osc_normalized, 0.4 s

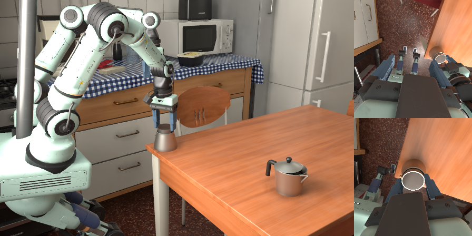R 317 -163 844, 7 5 -100, 50 -87 -1, 59. L 363 -3 996, 0 0 -100, 0 -100 0, 94. Camera -313 -1179 1291, 53 78 -33, 83 -56 0

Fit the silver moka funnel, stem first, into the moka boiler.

[0.004, -0.001, -0.014, -0.048, 0.077, 0.000, -0.03, 0.000, 0.000, 0.000, 0.000, 0.000, 0.000, -1.00]
